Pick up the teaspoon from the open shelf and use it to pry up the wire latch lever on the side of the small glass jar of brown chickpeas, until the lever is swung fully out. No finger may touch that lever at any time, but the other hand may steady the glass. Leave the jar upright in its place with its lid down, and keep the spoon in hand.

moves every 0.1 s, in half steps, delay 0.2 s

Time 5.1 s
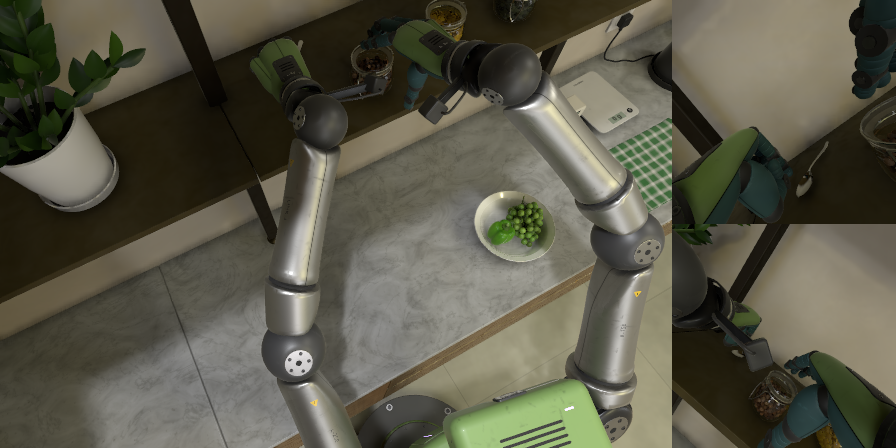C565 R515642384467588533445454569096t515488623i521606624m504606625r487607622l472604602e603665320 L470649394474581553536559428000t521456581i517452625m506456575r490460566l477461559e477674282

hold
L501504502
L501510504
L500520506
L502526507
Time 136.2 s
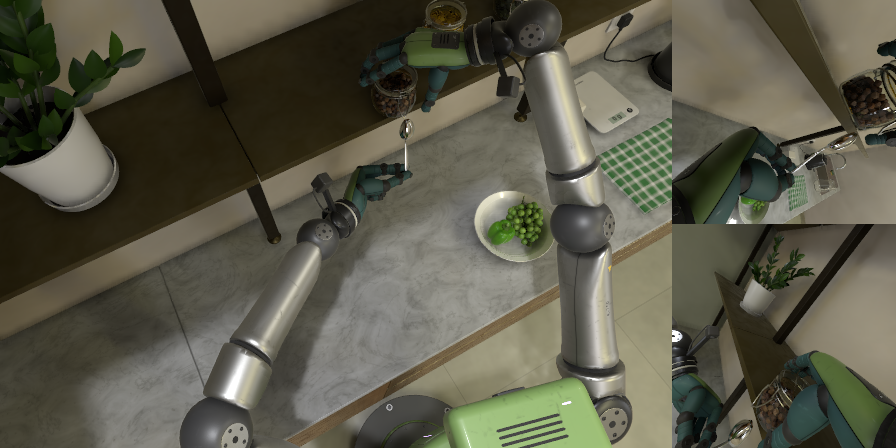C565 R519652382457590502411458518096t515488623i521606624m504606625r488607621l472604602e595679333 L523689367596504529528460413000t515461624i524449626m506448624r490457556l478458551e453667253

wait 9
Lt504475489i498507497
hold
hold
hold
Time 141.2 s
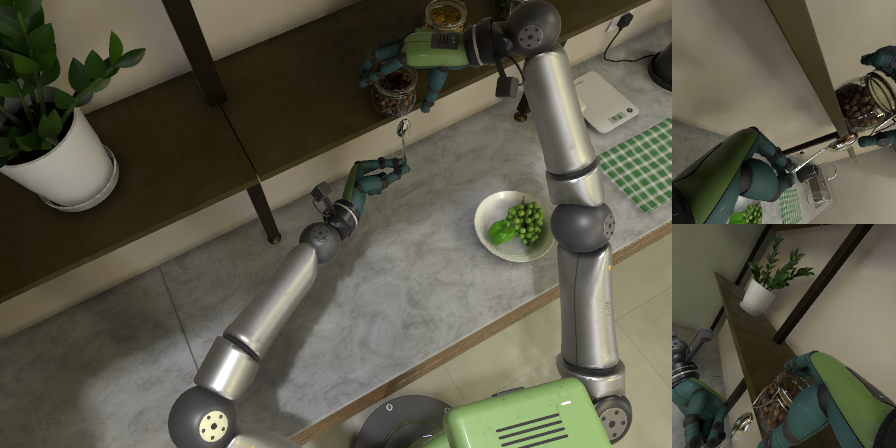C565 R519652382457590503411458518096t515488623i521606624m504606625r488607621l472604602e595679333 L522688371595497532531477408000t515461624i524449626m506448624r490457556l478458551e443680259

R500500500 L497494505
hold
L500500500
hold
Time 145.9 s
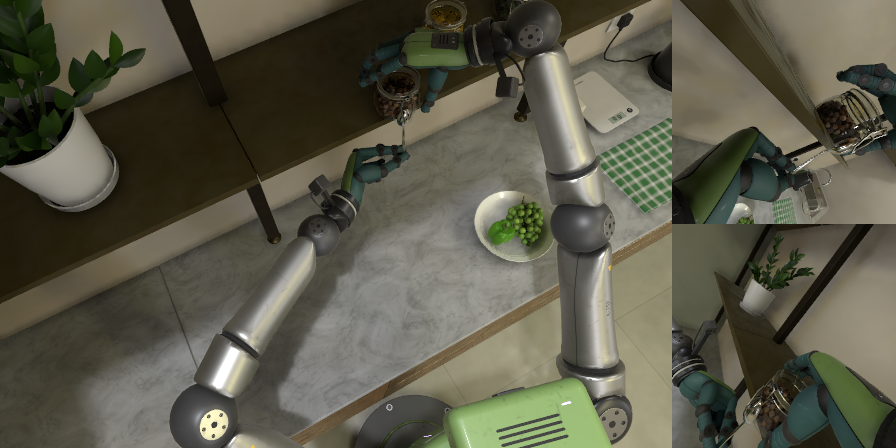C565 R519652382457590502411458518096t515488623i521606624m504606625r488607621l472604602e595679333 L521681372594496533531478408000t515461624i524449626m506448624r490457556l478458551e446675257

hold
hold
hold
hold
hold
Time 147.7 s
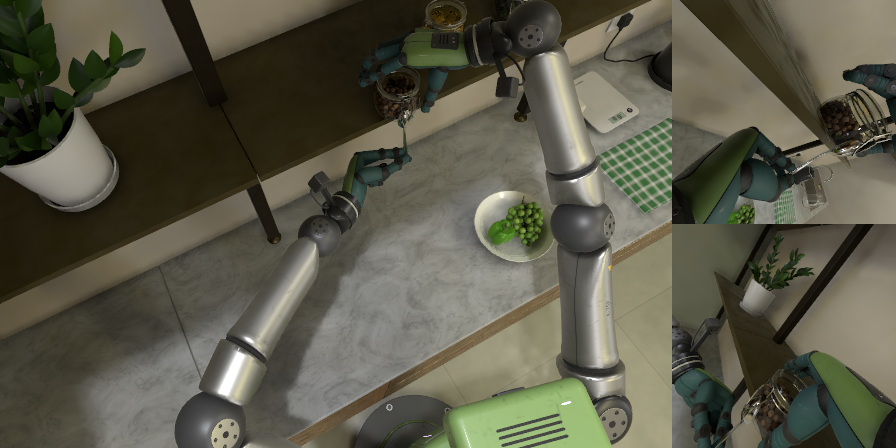C565 R519652382457590502411458518096t515488623i521606624m504606625r488607621l472604602e595679333 L522681370594496533530468410000t514461624i524450626m505447624r490457556l478458551e452669254

L502498490484500496500e544462480
L504496491486500497500e535470482
L502498492488500497500
L501498496492500498500
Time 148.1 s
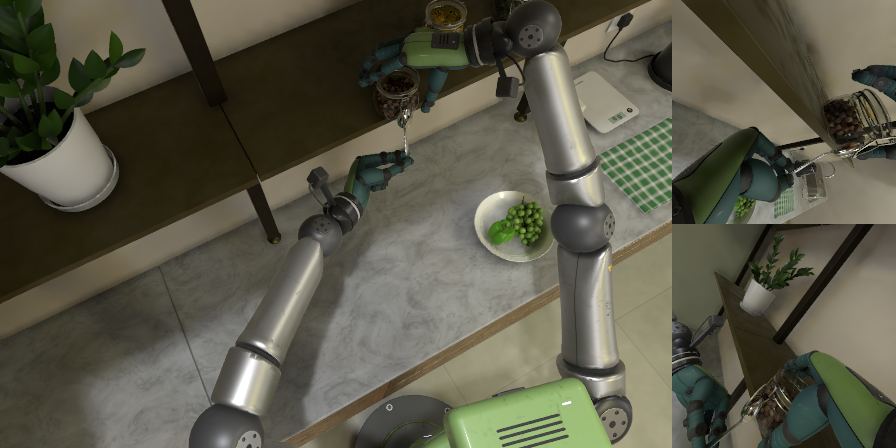C565 R519652382457590502411458518096t515488623i521606624m504606625r488607621l472604602e595679333 L523680368594496534529457414000t514461624i524450626m505447624r490457556l478458551e459662250

L500498498496500499500
hold
hold
hold
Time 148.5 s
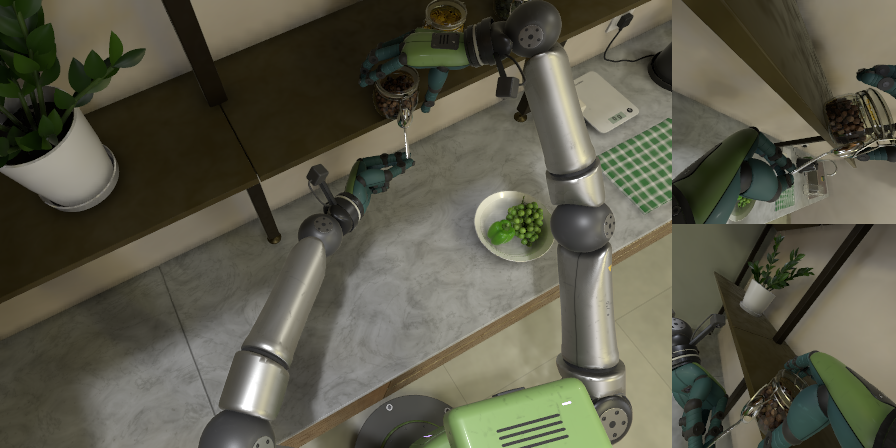C565 R519652382457590502411458518096t515488623i521606624m504606625r488607621l472604602e595679333 L523680367594496534528454416000t514461624i524450626m505447624r490457556l478458551e462660249

hold
Lt506475489i498507497m501512493
hold
hold
Lm496510494
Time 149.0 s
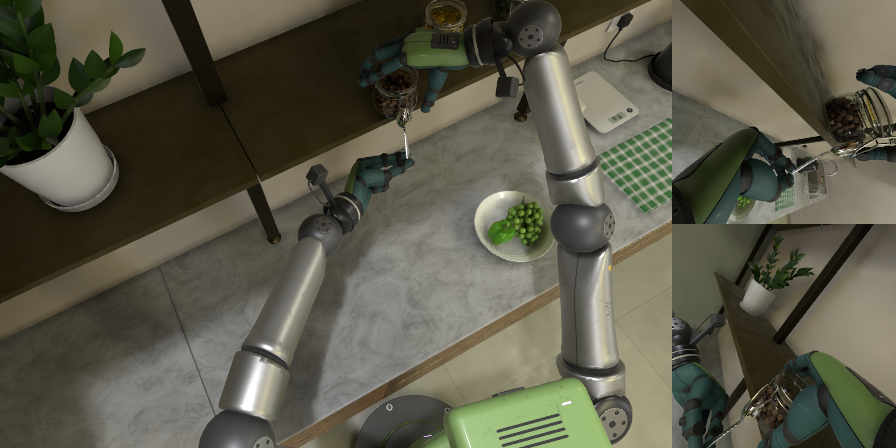C565 R519652382457590502411458518096t515488623i521606624m504606625r488607621l472604602e595679333 L523680367594496534529454416000t515461624i524450626m509448624r490457556l478458551e462660249

hold
hold
hold
Lm501512493
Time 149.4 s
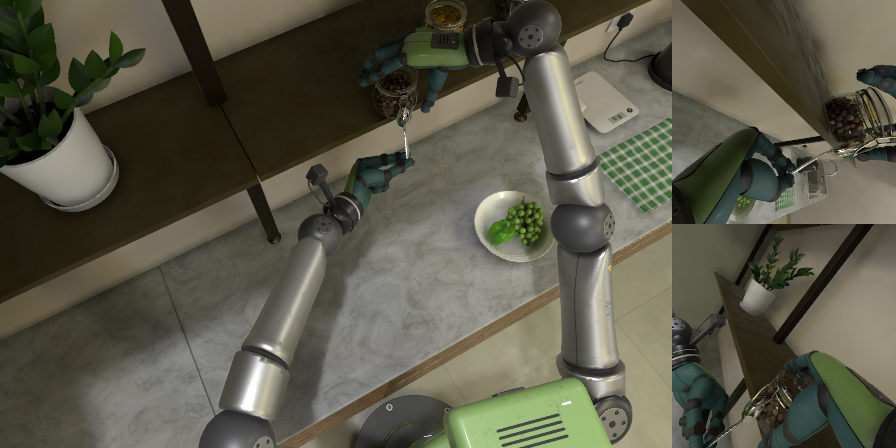C565 R519652382457590502411458518096t515488623i521606624m504606625r488607621l472604602e595679333 L523680367594496534528454416000t515461624i524450625m505447624r490457556l478458551e462660249

hold
L500500498498500500500
L501498494494500499500m497510494
L505494489489500495500
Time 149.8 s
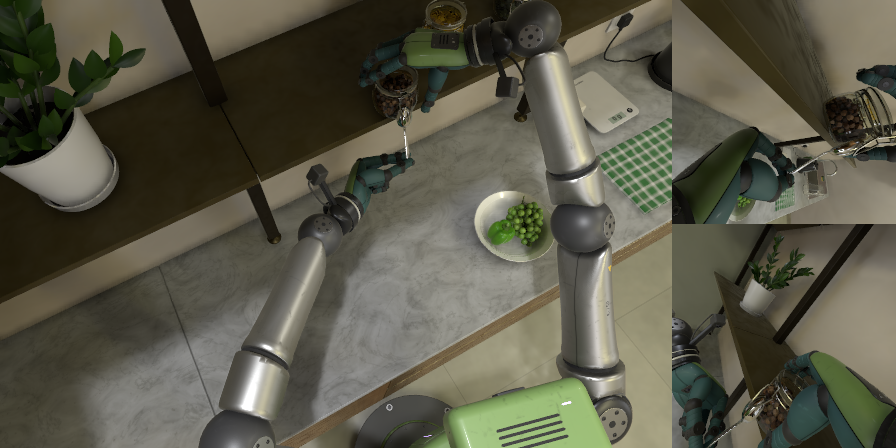C565 R519652382457590502411458518096t515488623i521606624m504606625r488607621l472604602e595679333 L523680367594496534528454416000t515461624i524450625m509448623r490457556l478458551e463660249

L508490483481500493500e531478481
L509488480475500492500e536478478
L508486477473500491500e536478478
L508484475471500491500e527484480
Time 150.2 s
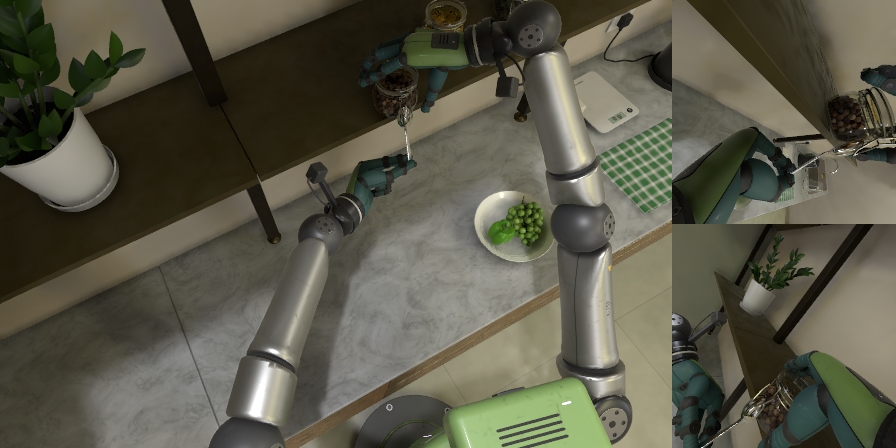C565 R519652382457590502411458518096t515488623i521606624m504606625r488607621l472604602e595679333 L524678364594496534526444422000t515461624i524450625m508448623r490457556l478458551e469655245

L508482477471500491500e518488484
L505482479471500491500e515492489
L505482481473500491500e513494491
L506484485479500493500e507496496
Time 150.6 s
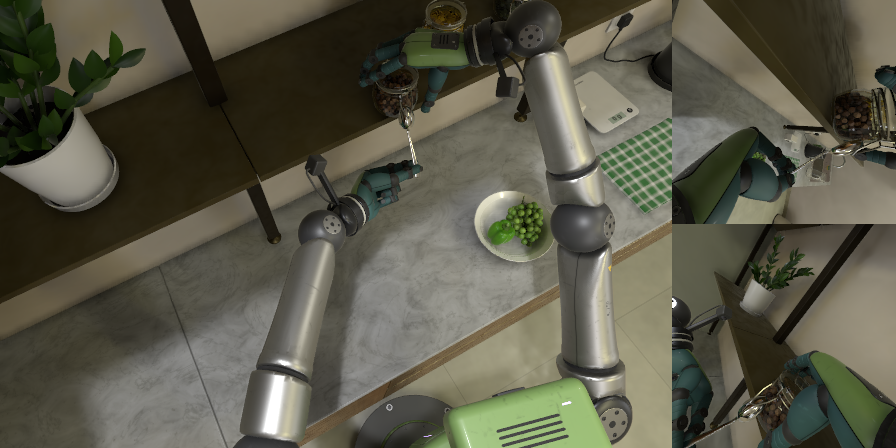C565 R519652382457590502411458518096t515488623i521606624m504606625r488607621l472604602e595679333 L526674359594497535522427436000t515461624i524450625m508448623r490457556l478458551e474652241

L504490491484500496500t506474488i498506497m497511494
L503494495492500498500e498500500
hold
hold
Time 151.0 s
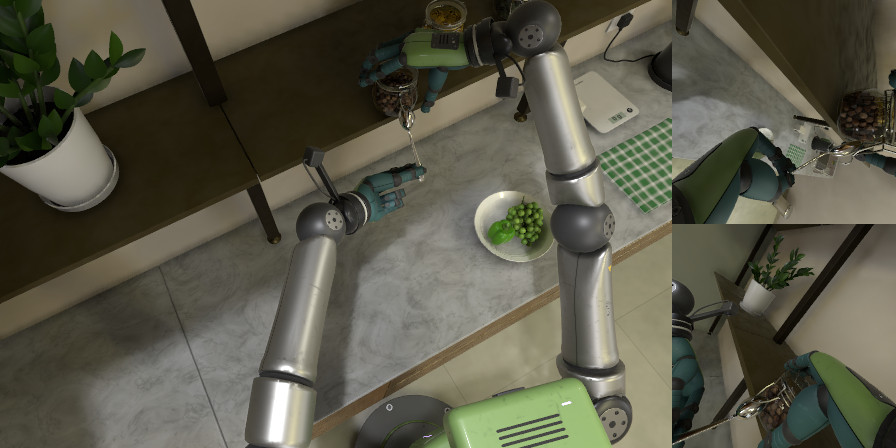C565 R519652382457590502411458518096t515488623i521606624m504606625r488607621l472604602e595679333 L526672356593498536519417447000t515461624i524450625m507448623r490457556l478458551e476652240

hold
Lt504474488i497509496m502508495
hold
hold
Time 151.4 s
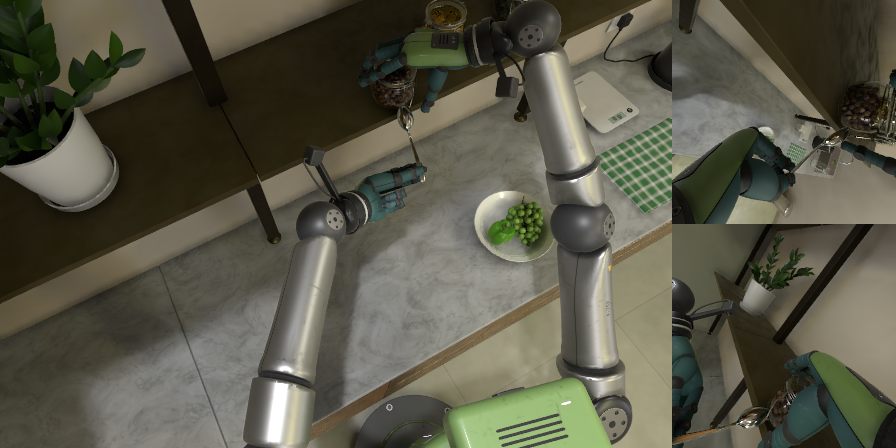C565 R519652382457590502411458518096t515488623i521606624m504606625r488607621l472604602e595679333 L527671356593498536518417447000t517461624i524448626m504450623r490457556l478458551e475652240

hold
Lt502474488m497507496
hold
hold
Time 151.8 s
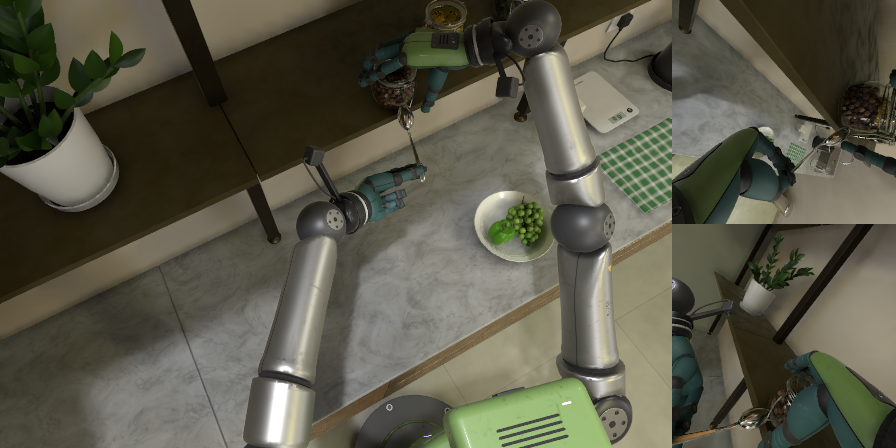C565 R519652382457590502411458518096t515488623i521606624m504606625r488607621l472604602e595679333 L527671356593498536518417447000t517461624i523448626m508450623r490457556l478458551e475652240

hold
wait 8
Lt502475488
hold
hold
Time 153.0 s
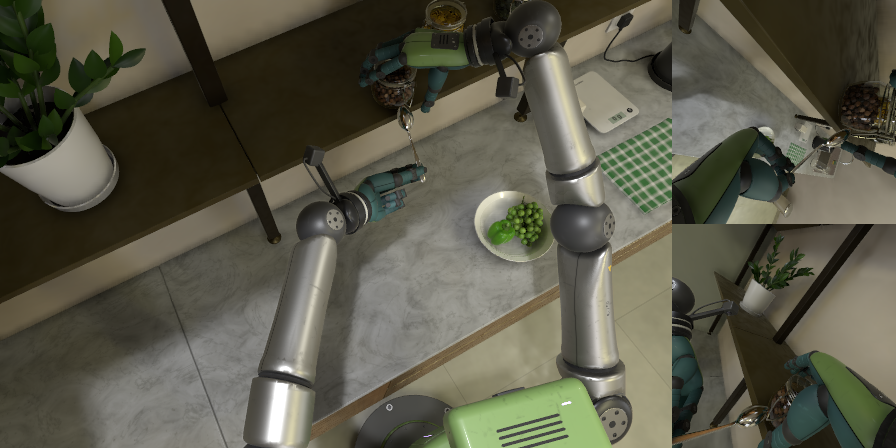C565 R519652382457590502411458518096t515488623i521606624m504606625r488607621l472604602e595679333 L527671356593498536518417447000t516461624i523448626m505449623r490457556l478458551e475652240

hold
hold
hold
hold
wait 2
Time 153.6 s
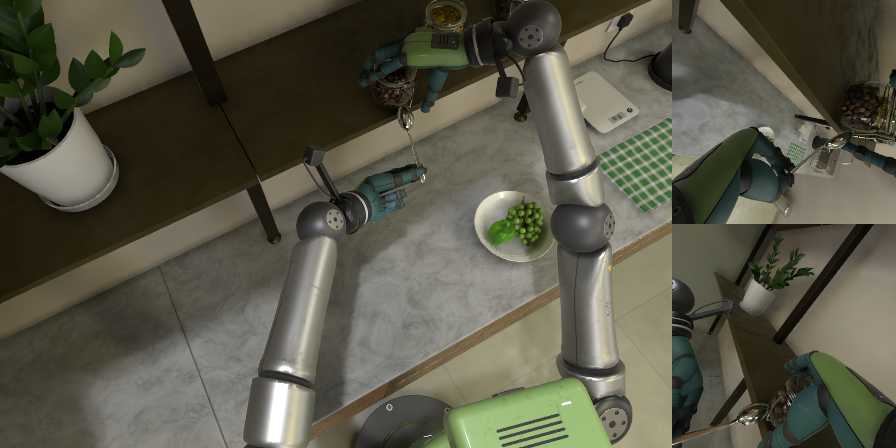C565 R519652382457590502411458518096t515488623i521606624m504606625r488607621l472604602e595679333 L527671356593498536518417447000t515461624i523448626m505448623r490457556l478458551e475652240

hold
hold
hold
Lt501475489i499508497
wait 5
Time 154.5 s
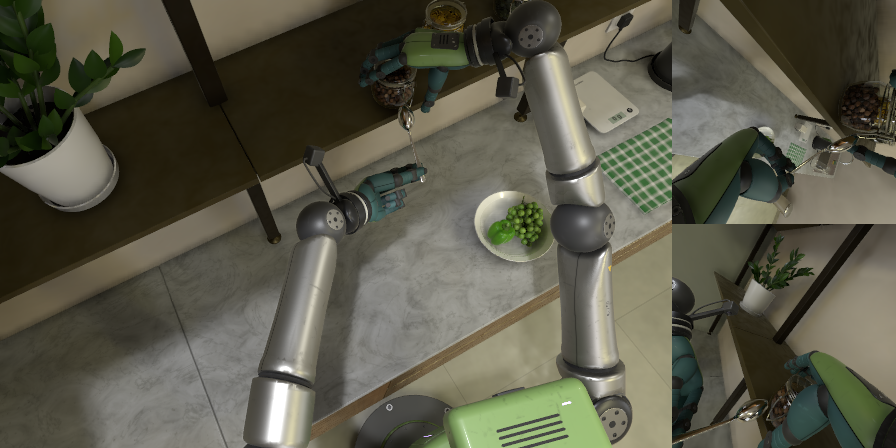C565 R519652382457590502411458518096t515488623i521606624m504606625r488607621l472604602e595679333 L527671356593498536518417447000t514461624i524449626m505448623r490457556l478458551e475652240

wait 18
Lt503474489
hold
hold
R501492502 L502502500500498500500t505465481i496512494m500514492
R503486505 L503504503502494500500t506462478i496514493m499515491
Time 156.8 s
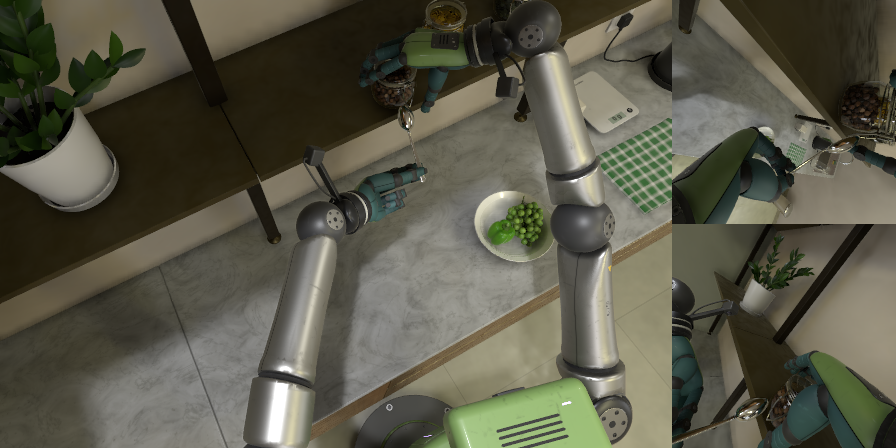C565 R519652382457590502411458518096t515488623i521606624m504606625r488607621l472604602e595679333 L527671356593498536518417447000t514461624i524449626m505448623r490457556l478458551e475652240

R503482503 L507506504506490501500i496515493m500516491
R504488501e437464446 L509506504510488502500
Re456476463 L510508502508490502500
L504504501504494501500i494517492m498517490
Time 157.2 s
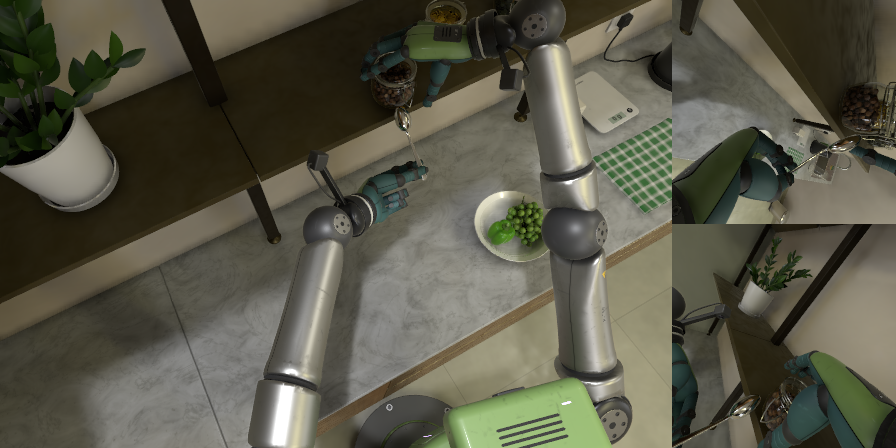C565 R520649383457590502411458518096t515488623i521606624m504606625r488607621l472604602e585673325 L528673357591497542523419445000t515459624i525448626m506447624r490457556l478458551e477651238

R503502503 L503502503
hold
hold
hold
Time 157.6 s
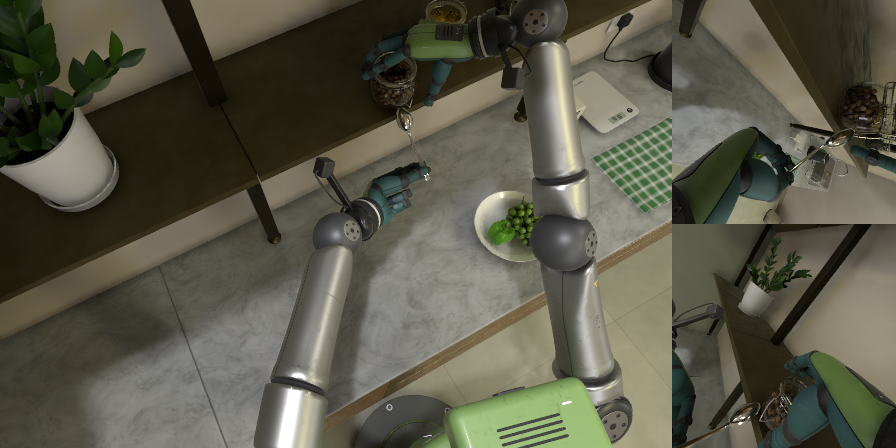C565 R520649383457590502411458518096t515488623i521606624m504606625r488607621l472604602e582671322 L529673358590497544524420445000t515459623i524447626m507447624r490457556l478458551e477651238

hold
hold
hold
hold
hold
hold
hold
hold
Lt505465480
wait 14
Lm498518489
hold
hold
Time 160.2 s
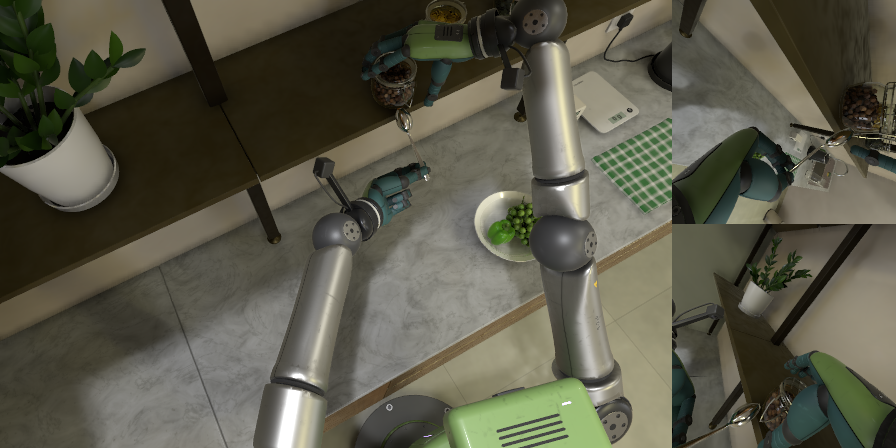C565 R520649383457590502411458518096t515488623i521606624m504606625r488607621l472604602e582671322 L529673357590497544524420445000t515459623i524447626m507447624r490457556l478458551e477651238

hold
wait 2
Lt504466481i495519491
hold
hold
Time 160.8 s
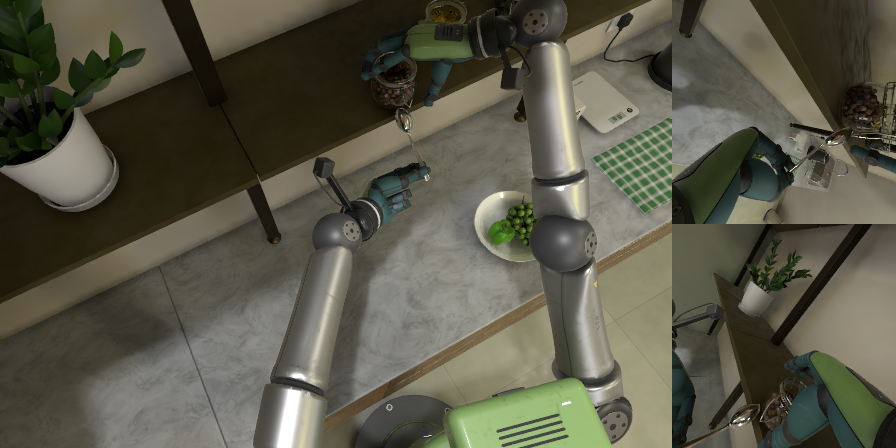C565 R520649383457590502411458518096t515488623i521606624m504606625r488607621l472604602e582671322 L529673357590497544524420445000t515459623i524447626m506447624r490457556l478458551e477651238

hold
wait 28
Lm498518488
hold
hold
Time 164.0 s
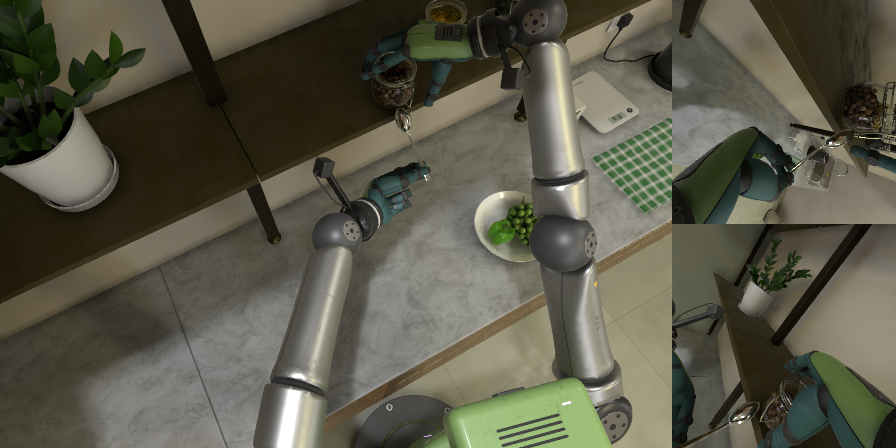C565 R520649383457590502411458518096t515488623i521606624m504606625r488607621l472604602e582671322 L529673357590497544524420445000t515459624i525448626m506447624r490457556l478458551e477651238

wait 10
Lt505466482i494519491
hold
hold
hold
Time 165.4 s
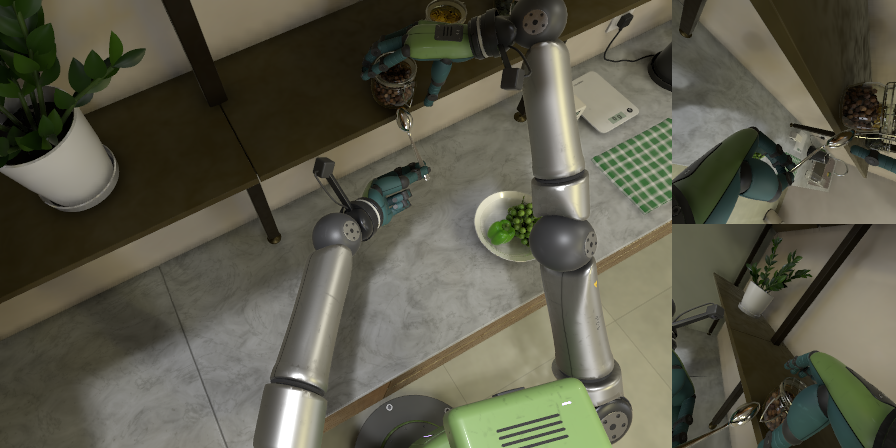C565 R520649383457590502411458518096t515488623i521606624m504606625r488607621l472604602e582671322 L529673357590497544524420445000t516459624i524448626m507448623r490457556l478458551e477651238

hold
hold
hold
R504496501e543518535 L500502502501498502500
R508492500501500504500 L501506504502494507500
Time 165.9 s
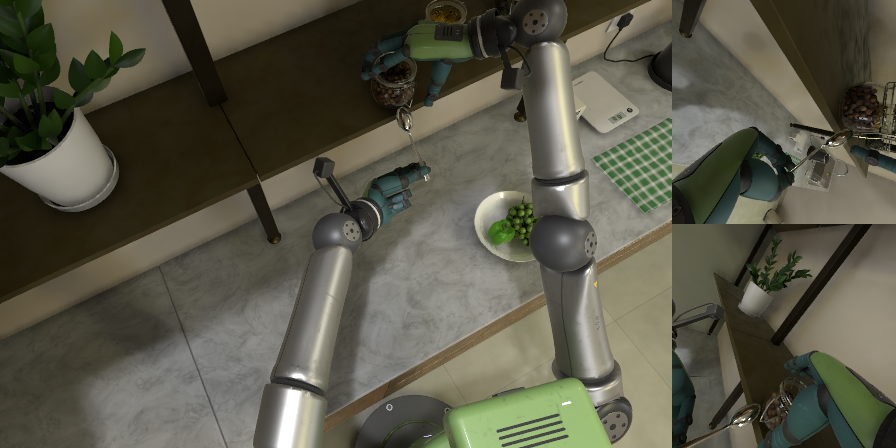C565 R520649383457590502411458518096t515488623i521606624m504606625r488607621l472604602e582671322 L529673357590497544524420445000t516460624i524448626m507448623r490457556l478458551e477651238

R522490503502502507500 L506510508505488512500
R526486502502504507500 L506514508508484516500e533490490
R528484505501504506500 L502512507505488512500e522494495
R527488509501502504500 L503506505503494505500e511498498
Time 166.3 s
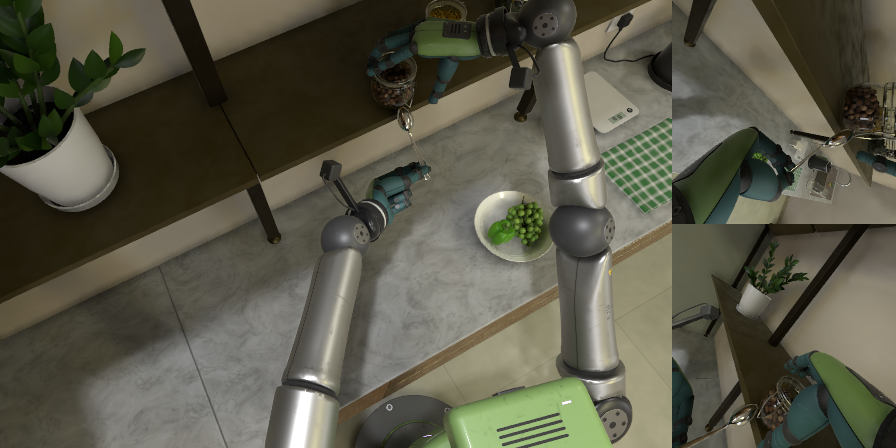C565 R523646383454589505413454519096t515488623i521606624m504606625r488607621l472604602e595676330 L529676359586502551535425444000t516460624i524448626m507448623r490457556l478458551e483649236

R515494506
R506498499
L498500500
hold
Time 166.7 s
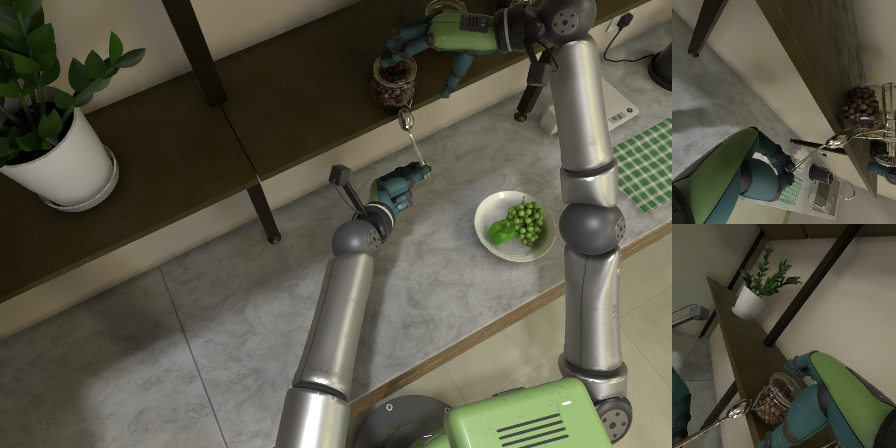C565 R527645385453588506414453520096t515488623i521606624m504606625r488607621l472604602e597676331 L530676360584503553538427444000t516460624i524448626m507448623r490457556l478458551e484649236

hold
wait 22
Lt504466482m498517490
hold
hold
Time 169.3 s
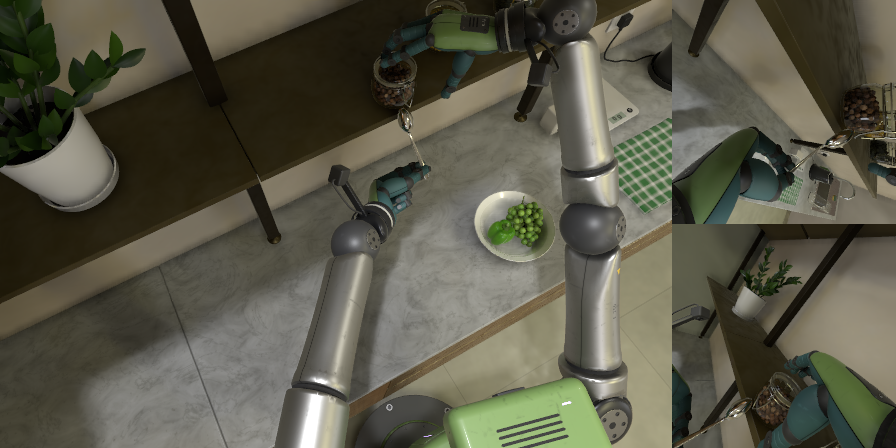C565 R527645385453588506414453520096t515488623i521606624m504606625r488607621l472604602e597676331 L529676360585503553538427444000t516460624i524448626m507448623r490457556l478458551e484649236

hold
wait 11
Lt503466482i494520490m499517489
hold
hold
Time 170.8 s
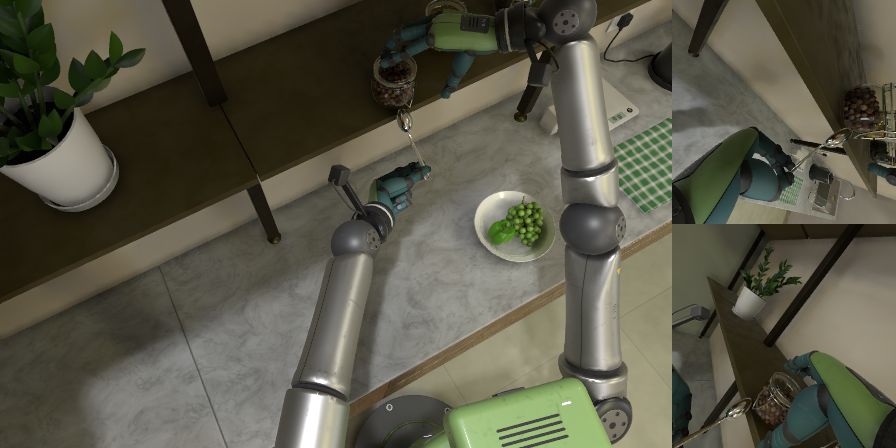C565 R527645385453588506414453520096t515488623i521606624m504606625r488607621l472604602e597676331 L529676360585503553538427444000t515460624i524448626m505448623r490457556l478458551e484649236

hold
Li494518491
hold
hold
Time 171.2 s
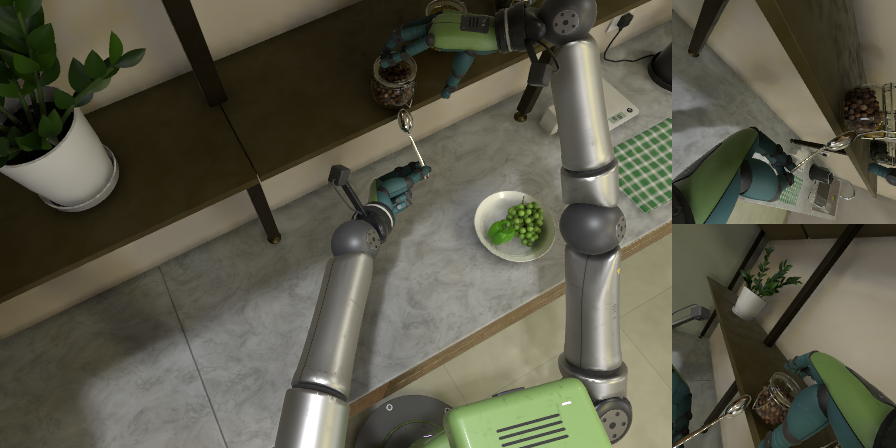C565 R527645385453588506414453520096t515488623i521606624m504606625r488607621l472604602e597676331 L529676360585503553538427444000t515460624i525449626m506448623r490457556l478458551e484649236

hold
hold
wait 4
R495498505500504502500 L503506495
R491500510499506504500 L504512491
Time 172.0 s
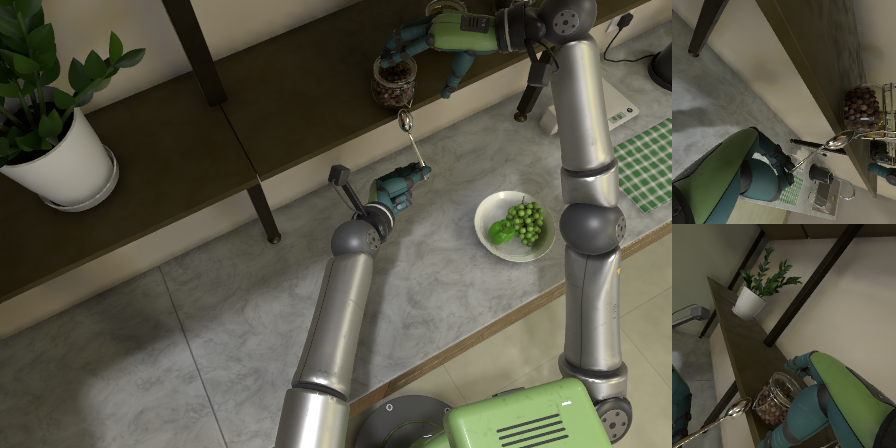C565 R527645385453588506414453520096t515488623i521606624m504606625r488607621l472604602e597676331 L529676360585503553538427444000t515460624i523448626m506448623r490457556l478458551e484649236

R484502515499508504500 L506520485504502501500e477504494
R481504520499510504500 L502528484507504504500
R473508516500508502500 L492526492513508505500
R475512510500504500500 L485518505519510507500e442520517
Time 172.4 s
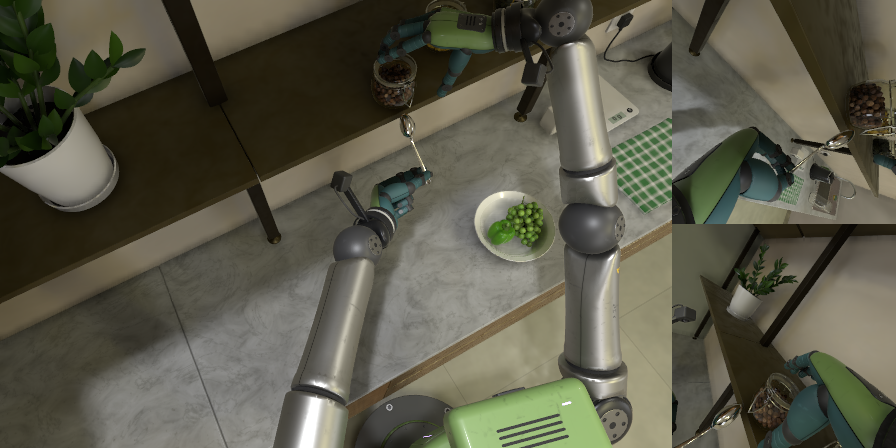C565 R525645387451587507416451523096t515488623i521606624m504606625r488607621l472604602e597676331 L531679358585503553538428443000t515460624i523448626m506448623r490457556l478458551e482649235

R477518509501502496500 L481516510523512508500e439526522
R484524506499500494500 L481514510523512508500
R491520504498500493500 L481514510523512508500
R494516501 L481514510522512510500
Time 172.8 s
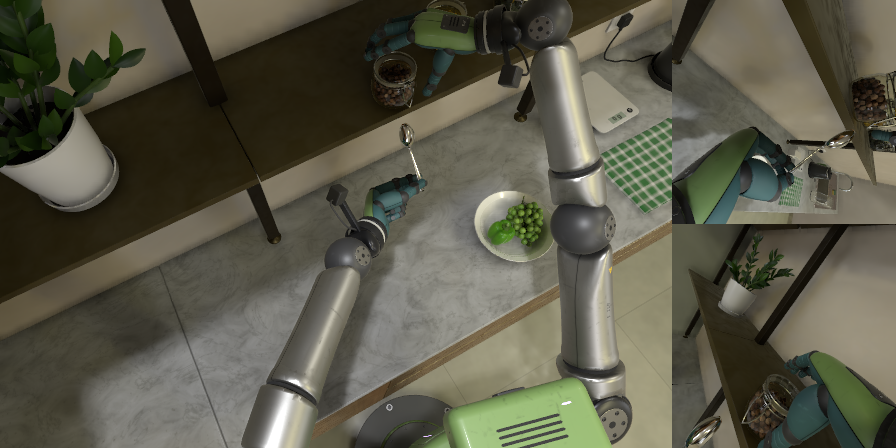C565 R519648390452587509417452527096t515488623i521606624m504606625r488607621l472604602e593678332 L527684358589500546537440429000t515460624i523448626m506448623r490457556l478458551e466655239

R496508499 L481514510522510510500
L483512510523510508500e440548527
L481514510521512507500
L479512509521512507500
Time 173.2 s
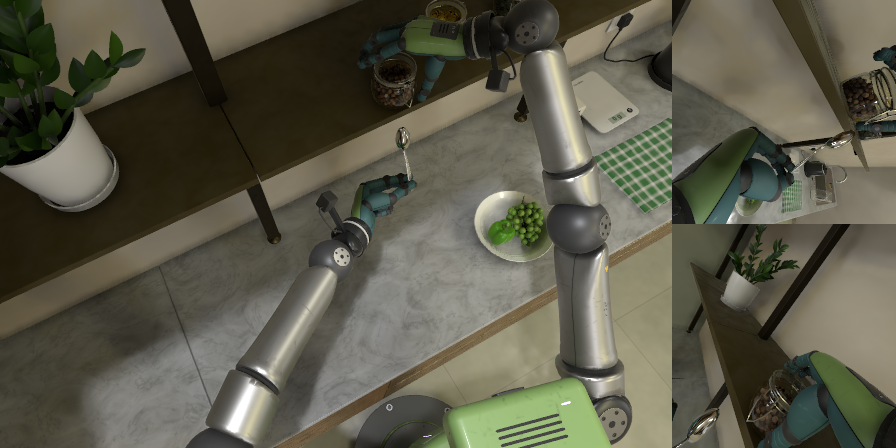C565 R518651390454589508415454527096t515488623i521606624m504606625r488607621l472604602e593679332 L524687359592500540535453419000t515460624i523449626m506448623r490457556l478458551e455663244

L481512510521510507500
L484512508521510507500
R500500500 L488508505515508506500
L491504504508504502500
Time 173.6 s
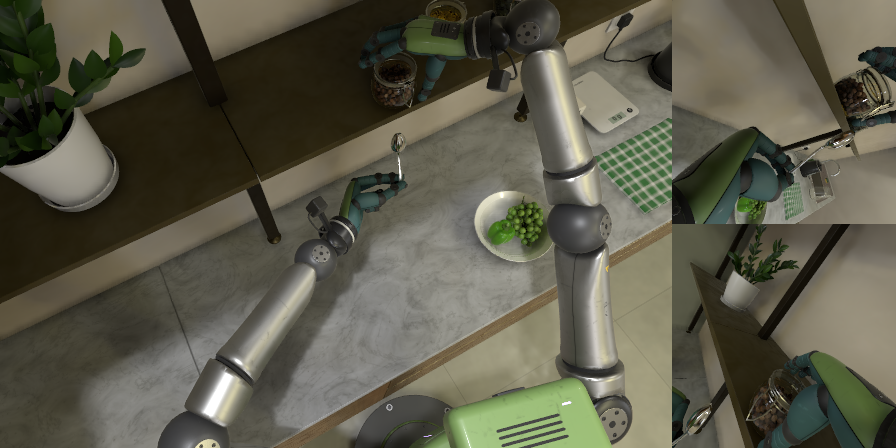C565 R518651390454589508415454527096t515488623i521606624m504606625r488607621l472604602e594679332 L520690361595499532530469410000t515460624i523449626m506448623r490457556l478458551e443675250

L498502501e495506503
Le502498500
hold
L500500500
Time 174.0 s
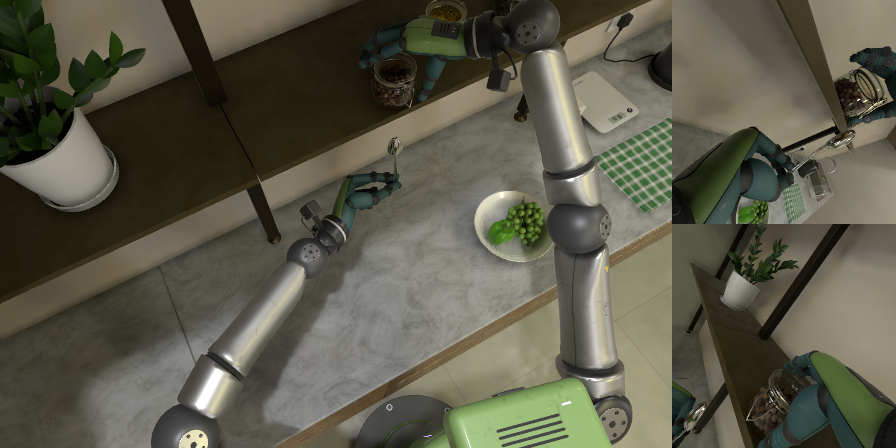C565 R518651390454589508415454527096t515488623i521606624m504606625r488607621l472604602e593679332 L518691362596500528527476407000t515460624i523449626m506448623r490457556l478458551e438681252

hold
hold
hold
L500500500502500500500
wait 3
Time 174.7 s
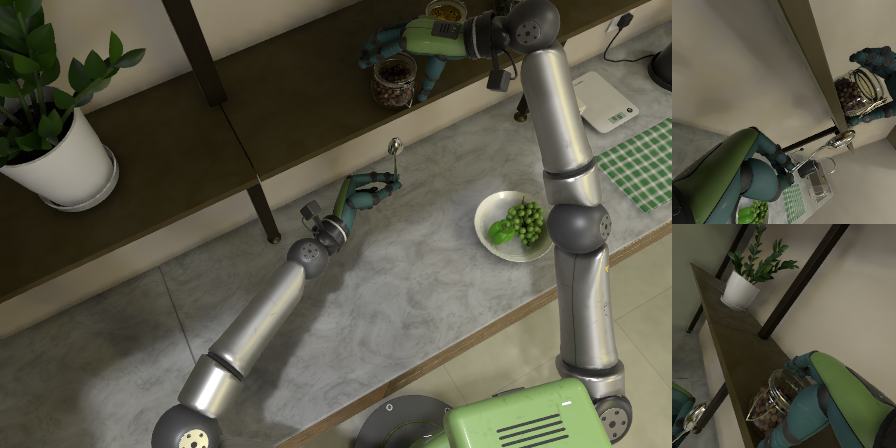C565 R518651390454589508415454527096t515488623i521606624m504606625r488607621l472604602e593679332 L518691362596500528527477407000t515460624i523449626m506448623r490457556l478458551e438681252

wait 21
R499500498t500507501i500495501m500498500r500497500l500499501
R499500496t500510501i500492501m500495500r500494500l500497502
R499500496t500509501i500493501
Rt500507500i500495500m500495500r500495500l500497501
Rt500502500i500495500m500495500r500494500l500497502
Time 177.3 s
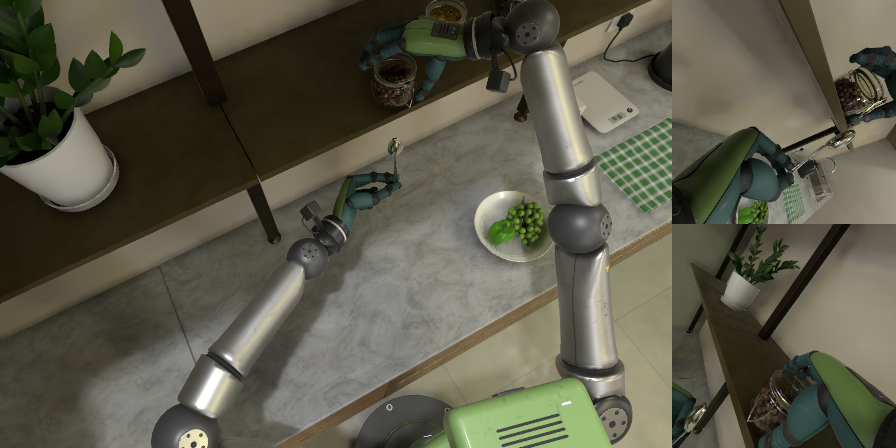C565 R518651389454589508415454527090t515496624i521599625m504603625r488602621l472602603e594679333 L518691362596499528527477407000t515460624i523449626m506448623r490457556l478458551e438682252

Ri500495500m500495500r500494500l500496502
Ri500499500m500495500r500494500l500495502
Ri500501500m500495500r500494500l500497501
Rm500495500r500499500l500498501
